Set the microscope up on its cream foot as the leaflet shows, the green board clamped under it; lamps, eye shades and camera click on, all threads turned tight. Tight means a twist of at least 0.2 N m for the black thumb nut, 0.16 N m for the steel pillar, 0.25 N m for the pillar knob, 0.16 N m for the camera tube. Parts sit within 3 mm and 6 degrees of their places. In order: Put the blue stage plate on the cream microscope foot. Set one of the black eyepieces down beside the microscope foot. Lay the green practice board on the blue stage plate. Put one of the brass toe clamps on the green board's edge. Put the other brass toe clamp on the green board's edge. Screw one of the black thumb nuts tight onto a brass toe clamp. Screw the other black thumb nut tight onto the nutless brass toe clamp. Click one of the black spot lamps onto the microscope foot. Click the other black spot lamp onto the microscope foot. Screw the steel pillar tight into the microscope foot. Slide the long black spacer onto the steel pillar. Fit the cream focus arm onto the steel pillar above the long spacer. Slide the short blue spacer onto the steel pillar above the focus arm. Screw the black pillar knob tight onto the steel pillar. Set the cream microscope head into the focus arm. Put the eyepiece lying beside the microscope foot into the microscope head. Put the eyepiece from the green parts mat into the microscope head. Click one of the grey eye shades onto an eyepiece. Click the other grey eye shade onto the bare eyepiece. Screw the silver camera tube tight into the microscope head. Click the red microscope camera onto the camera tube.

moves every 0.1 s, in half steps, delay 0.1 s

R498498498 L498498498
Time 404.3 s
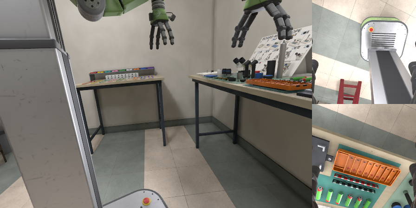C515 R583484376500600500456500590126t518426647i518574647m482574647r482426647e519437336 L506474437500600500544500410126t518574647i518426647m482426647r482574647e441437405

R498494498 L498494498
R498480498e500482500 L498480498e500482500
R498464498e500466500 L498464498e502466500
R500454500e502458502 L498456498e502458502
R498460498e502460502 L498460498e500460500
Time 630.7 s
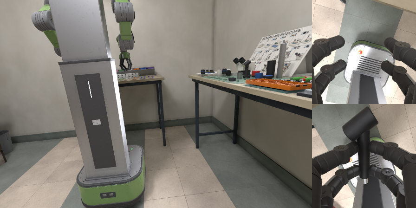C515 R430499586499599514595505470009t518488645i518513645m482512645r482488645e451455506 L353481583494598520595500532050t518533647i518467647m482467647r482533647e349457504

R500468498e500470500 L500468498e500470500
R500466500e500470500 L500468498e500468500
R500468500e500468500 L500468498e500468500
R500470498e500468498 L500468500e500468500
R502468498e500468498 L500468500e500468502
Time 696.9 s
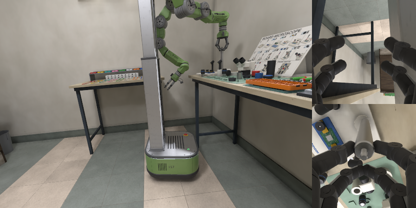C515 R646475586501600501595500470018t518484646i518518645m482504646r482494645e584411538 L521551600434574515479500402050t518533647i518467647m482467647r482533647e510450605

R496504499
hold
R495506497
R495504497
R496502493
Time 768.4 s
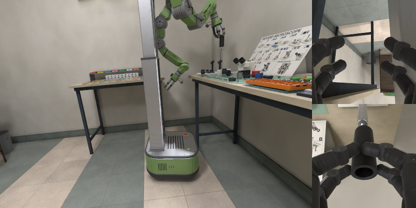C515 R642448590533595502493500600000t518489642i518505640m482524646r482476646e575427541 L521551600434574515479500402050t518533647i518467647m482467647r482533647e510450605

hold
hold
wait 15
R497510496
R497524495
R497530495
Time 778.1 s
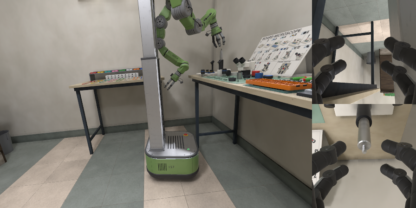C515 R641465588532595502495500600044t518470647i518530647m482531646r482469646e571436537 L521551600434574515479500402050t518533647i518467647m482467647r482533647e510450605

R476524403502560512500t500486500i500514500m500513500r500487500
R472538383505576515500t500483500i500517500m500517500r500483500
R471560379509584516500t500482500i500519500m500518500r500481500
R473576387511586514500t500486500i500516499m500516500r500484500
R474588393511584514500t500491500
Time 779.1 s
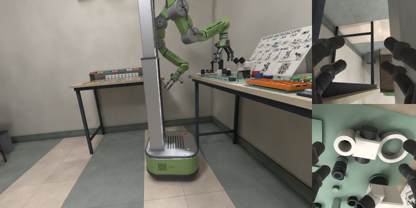C515 R628500535502600497597499524100t518442647i518558646m482558646r482442647e558455509 L521551600434574515479500402050t518533647i518467647m482467647r482533647e510450605

R494536483504528501500
R497512495
hold
hold
hold
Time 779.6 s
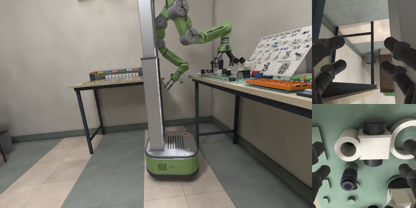C515 R627507532500600500600500506100t518442647i518558646m482558646r482442647e555457506 L521551600434574515479500402050t518533647i518467647m482467647r482533647e510450605

hold
R500522500
R500542500
R500546500
R500534500
R500520498
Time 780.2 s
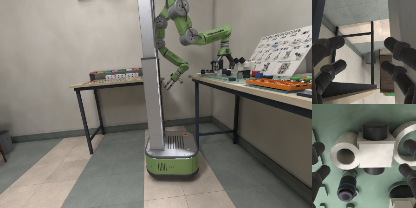C515 R627514532500600500600500506100t518442647i518558646m482558646r482442647e555457506 L521551600434574515479500402050t518533647i518467647m482467647r482533647e510450605

hold
hold
hold
Rt500507500i500493501m500494500r500506500
Rt500512500i500488501m500488500r500511500
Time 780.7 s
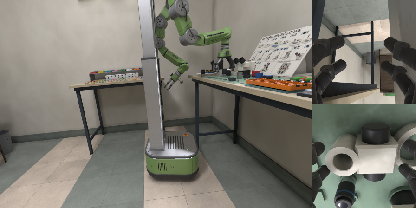C515 R627517532500600500600500506100t518442647i518558646m482558646r482442647e555458506 L521551600434574515479500402050t518533647i518467647m482467647r482533647e510450605

Rt500512500i500487500m500488500r500512500
Ri500489500m500488500r500512500
Rt500500501
Rt500514499i500473497m500472497r500525497
Rt500529496i500456490m500455490r500543490
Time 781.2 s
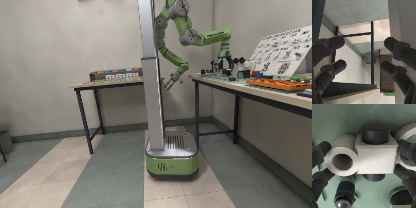C515 R627517532500600500600500506081t518450647i518548647m482548646r482453647e555458506 L521551600434574515479500402050t518533647i518467647m482467647r482533647e510450605

Rt500533494i500452487m500451487r500548487
R496490501
R496472501
R498466500
R500478500
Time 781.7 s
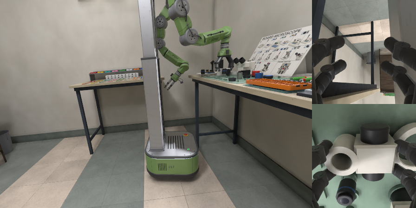C515 R627514532500600500600500506076t520453647i518545647m482545647r482455647e555458506 L521551600434574515479500402050t518533647i518467647m482467647r482533647e510450605

R500490500
hold
hold
hold
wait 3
R502472508502476500500
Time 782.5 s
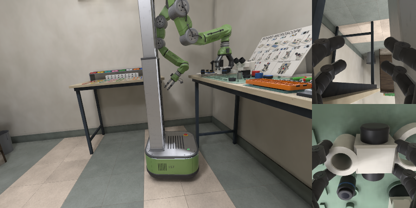C515 R627512532500600500600500506076t520453647i518545647m482545647r482455647e555457506 L521551600434574515479500402050t518533647i518467647m482467647r482533647e510450605

R503444516502448500500i501454487m501453487r501547487
R505416525500424498500i501454487m501454487r501547487
R504400530500406498500i501454487m501453487r501546487
R505390534500396498500i501454487m501453486r501546487
R505388536500394500500i502454487m502453486r502546487
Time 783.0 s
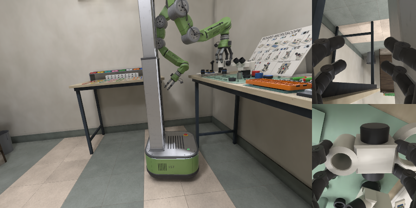C515 R628494538501600501577499563076t520453647i518545647m482545647r482455647e561453509 L521551600434574515479500402050t518533647i518467647m482467647r482533647e510450605

R505392534500398500500i502454487m502454486r502546487
R504398532500404500500i502454487m502454487r502546487
R505404534500402500500i502454487m502454487r502546487e514398518 Le500502500
R506406542500398500500i502454487m502454486r502546487
R510422559500396498500i502454487m502454486r502546487
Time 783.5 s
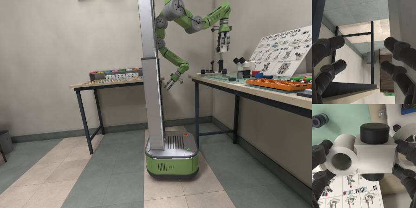C515 R630470546500600500504500600076t520453647i518545647m482545647r482455647e565435514 L521551600434574515479500402050t518533647i518467647m482467647r482533647e510450605

R514444577502394498500i502454487m502454486r502546487
R519468592502394500500i502454487m502454487r502546487
R519484606502394500500t497530495i502454487m502454487r502546487
R520494608502396498500i503454487m503454486r503546487
R519494606504400497500i503454487m503454486r503546487
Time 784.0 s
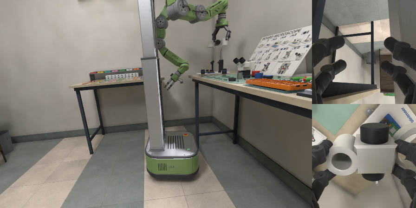C515 R634458568500600500419499558076t520453647i518545647m482545647r482455647e574419526 L521551600434574515478500402050t518533647i518467647m482467647r482533647e510450605

R514494589504416499500i503454487m503453486r503546487
R509492565504436497500i503454487m503453486r503546487e518444539 Le500500502
R505494536504462497500i503454487m503454486r503546487
R500494512504486497500i503454487m503454486r503546487
Ri503454487m503454486r503546487
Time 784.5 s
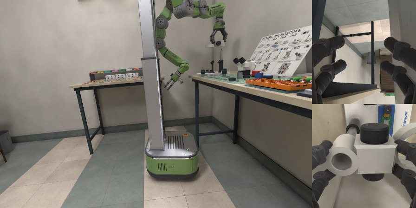C515 R638458589499600500400499493076t520453647i518545647m482545647r482455647e581407539 L521551600434574515478500402050t518533647i518467647m482467647r482533647e510450605

Ri503454487m503454486r503546487
Ri503454487m503454486r503546487
Ri503454487m503454486r503546487
R498498498500500502500i503454487m503454486r503546487
R498510498i503454487m503454486r503546487
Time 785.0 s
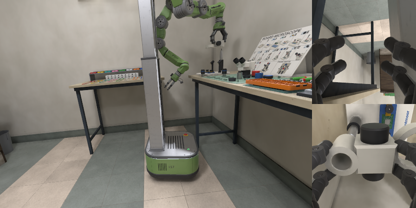C515 R639458589500600501400500492076t520453647i518545647m482545647r482455647e581407539 L521551600434574515479500402050t518533647i518467647m482467647r482533647e510450605

R498522498i504454487m503454486r503546487
R495528497i504454487m504454486r504546487
R498526498i504454487m504454486r504546487
R496526499i504454487m504454486r504546487
R498520498i504454487m504454486r504546487
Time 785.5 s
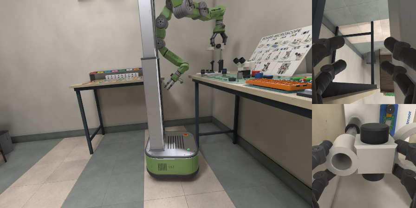C515 R639464589499600501400499492076t520453647i518545647m482545647r482455647e581411538 L521551600434574515479500402050t518533647i518467647m482467647r482533647e510450605

Ri504454487m504454486r504546487
R498498498i504454487m504454486r504546487
R498496498500500500500i504454487m504454486r504546487
Ri504454487m504454486r504546487
Ri504454487m504454486r504547487
Ri504454487m504454486r504547487
Ri504454487m504453486r504547487
R495494497i504454487m504453486r504547487
Ri505454487m504453486r504547486
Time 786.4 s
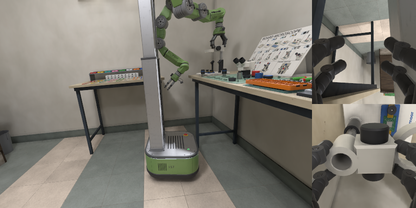C515 R639468589500600501400500492076t520453647i518545647m482545647r482455647e580413538 L521551600434574515479500402050t518533647i518467647m482467647r482533647e510450605

Ri505454487m505454486r505547486
Ri505454487m505454486r505547486
Ri505454487m505454486r505547487
R498496498i505454487m505454486r505547487
R498512498i505454487m505454486r505547486
R498532498i505454487m505454486r505547486
R496548499i505454487m505454486r505547486
R496550499i505454487m505454486r505547486
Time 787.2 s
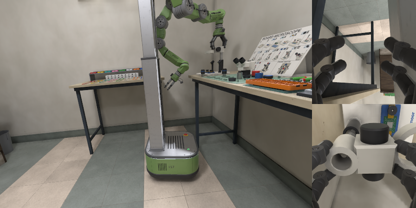C515 R639471589499600501400500492076t520453647i518545647m482545647r482455647e580414538 L521551600434574515479500402050t518533647i518467647m482467647r482533647e510450605

R498548498i505454487m505454486r505547486
R498544498i505454487m505454486r505547486
R495532497i505454487m505454486r505547486
R496516499i506454487m505454486r505547486
R498506498t497530495i506454487m506454486r506547486
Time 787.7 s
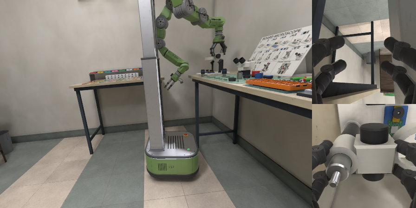C515 R638485589500600501400500492076t520453647i518545647m482545647r482455647e580420538 L521551600434574515479500402050t518533647i518467647m482467647r482533647e510450605

Ri506454487m506454486r506547486
Ri506454487m506454486r506547486
Ri506454487m506454486r506547486
R498498498t498527497i503458490m503458489r503543489
Rt499512500i503480498m503480498r503520498
Rt500499500i500500501m500500501r500500501
Ri500501500m500501500r500499500
Rt499498500i500501500m500501500r500499500
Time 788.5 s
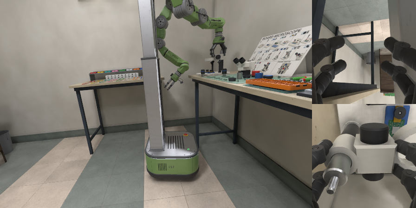C515 R638486589500600501400500492079t521452647i518547647m482546647r482453647e580421538 L521551600434574515479500402050t518533647i518467647m482467647r482533647e510450605

Rt499498500i500501500m500501500r500499500
Rt499497500i500503500m500503500r500497500
Rt499491500i500510500m500510500r500490500
Rt499489499i500510499m500511499r500487499
Rt499493499m500508499r500492499
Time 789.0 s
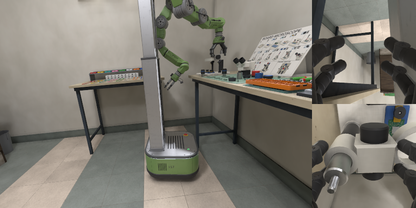C515 R639486589499600501400500492093t520445647i518553647m482553647r482447647e580420538 L521551600434574515479500402050t518533647i518467647m482467647r482533647e510450605

Rt499499500r500498500
Ri500501500m500501500r500501500
hold
Rt500501500
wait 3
R498482498
R498458498
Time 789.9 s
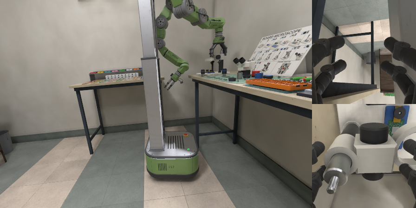C515 R638486589499600501400499492100t518442647i518558647m482559647r482442647e580420538 L521551600434574515479500402050t518533647i518467647m482467647r482533647e510450605

R498438498
R497432496
R497434496
R498440498
R498460498
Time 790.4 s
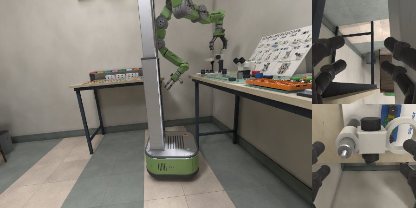C515 R638468589500600502400500492100t518442647i518558647m482559647r482442647e580414538 L521551600434574515479500402050t518533647i518467647m482467647r482533647e510450605

R498482498
hold
hold
R501502465500510500500t500501500i500499500m500499500r500501500
R502504428500522500500t500506500i500494500m500493500r500507500
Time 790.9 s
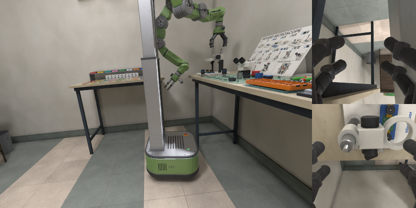C515 R638466589499600501400499493100t518442647i518558647m482559647r482442647e581412538 L521551600434574515479500402050t518533647i518467647m482467647r482533647e510450605

R503508395500532500500t500512500i500488500m500488500r500512500
R506508376498538500500i500488500m500488500r500512500e476524431 Le500502500
R504510367498540500500t500507500i500488500m500488500r500512500e476520429 Le500504500
R506510366498542500500t500504500i500488500m500488500r500512500
R506512366498542502500t500504500i500488500m500488500r500512500
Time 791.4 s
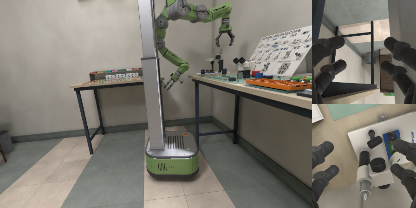C515 R640468559500600502403500525074t518454647i518544647m482544647r482457647e575419522 L521551600434574515479500402050t518533647i518467647m482467647r482533647e510450605

R506510366498542502500t500506500i500488500m500488500r500512500
R505510364498542500500t500507500i500488500m500488500r500512500
R505512364498542500500t500511500i500495500m500495500r500505500
R506514366496542503500t500512500i500495500m500495500r500505500
R506518366496542503500t500508500i500499500m500499500r500501500
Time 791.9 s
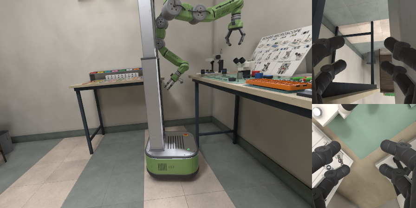C515 R642472520500600501422499563046t518467647i518529647m482529647r482472647e568426504 L521551600434574515479500402050t518533647i518467647m482467647r482533647e509450605

R506534370498542500500t500507499i500485497m500485497r500515497
R506552376498544500500t500502500i500498500m500498500r500502500
R505566385498544500500t500506498i500493498m500493498r500507498
R504576391498542500500t500501500i500505501m500505501r500494501e501530467
R503580393498542498500r500496501e504524469
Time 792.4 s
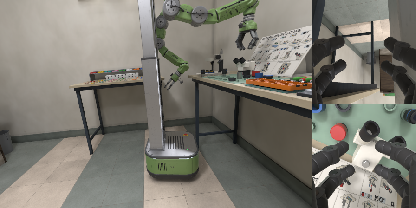C515 R643484490499600501449498586031t518475646i518522646m482522645r482479645e568431496 L521551600434574515479500402050t518533647i518467647m482467647r482533647e509450605

R503580395498542498500t500499501e508526468 Le502498500
R504580397498542498500
R505580405498540498500
R503572432498534498500
R500558459498526498500
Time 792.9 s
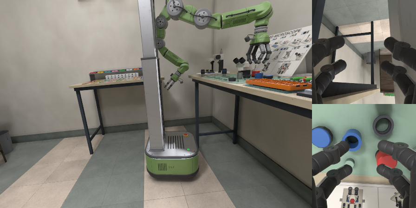C515 R645507463499600501487499599035t518474646i518526646m482526646r482475647e572438485 L521551600434574515479500402050t518533647i518467647m482467647r482533647e510450605

R499534484
hold
R498498500
hold
R500502500
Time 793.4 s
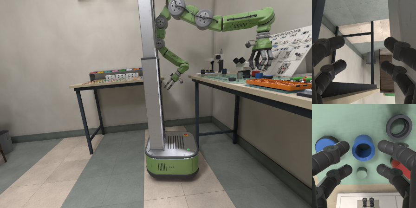C515 R645512460499600500492500600035t518474646i518526646m482526646r482475647e573439484 L521551600434574515479500402050t518533647i518467647m482467647r482533647e510450605

R502520500500502498500
R502536500
R498540500
R498532500
R498518502
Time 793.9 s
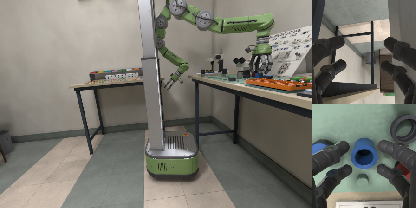C515 R645519460499600500493500600035t518474646i518526646m482526646r482475647e574441484 L521551600434574515479500402050t518533647i518467647m482467647r482533647e510450605

hold
hold
hold
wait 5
Rt500505500i500495500m500495500r500506500
Rt500511500i500489500m500489500r500511500
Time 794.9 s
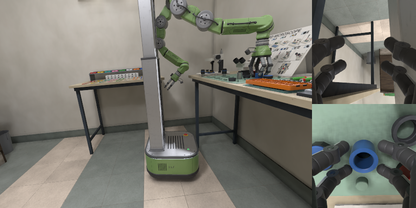C515 R645521460500600500493500600035t518474646i518526646m482526646r482475647e574441484 L521551600434574515479500402050t518533647i518467647m482467647r482533647e510450605

Rt500512500i500488500m500488500r500512500
Rr500508500
Rt500504498i500493497m500494497r500507497
Rt500509495i500485493m500485493r500515493
Rt500515493i500478489m500478489r500523489
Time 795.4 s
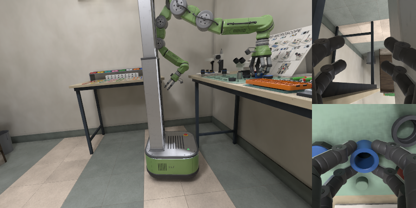C515 R645521460500600500493500600017t519484647i518517647m482517647r482484647e574441484 L521551600434574515479500402050t518533647i518467647m482467647r482533647e510450605

Rt500514494m500480491r500521490
R500490500i500480491
R500472500r500521490
R498470502
R496484503
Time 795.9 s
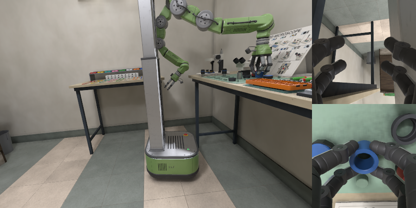C515 R646518460500600500493500600013t519486645i518515645m482514645r482486646e574441484 L521551600434574515479500402050t518533647i518467647m482467647r482533647e510450605

hold
hold
hold
R505476525
R511450553
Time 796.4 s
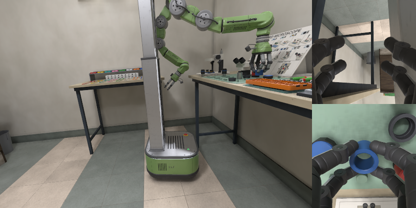C515 R645516461500600500493500600013t520486645i518515645m482514645r482486646e573440484 L521551600434574515479500402050t518533647i518467647m482467647r482533647e510450605

R516428578
R519416594
R523408603
R523408603500500502500
R525408603
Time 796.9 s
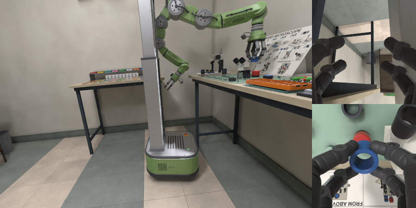C515 R651495484501600499493501600013t520486645i518515645m482515645r482486646e574437492 L521551600434574515479500402050t518533647i518467647m482467647r482533647e510450605

R523412603500500502500
R516418611e527454542 Le500502500
R506430619500500502500e524458546
R495444627e514468550 Le500502500
R485458629
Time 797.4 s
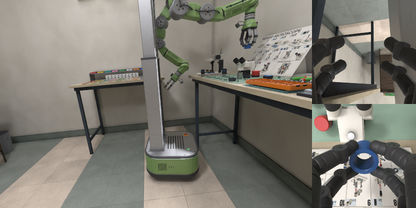C515 R656474513500600499493501600013t520486645i518515645m482514645r482486646e580426503 L521551600434574515479500402050t518533647i518467647m482467647r482533647e510450605

R480466633t498512494i501481491m501482492r501521490
R480468633500500502500
R480468633i501481492m501482493r501521491
R480468631i501481492m501482492r501521490
R480470631
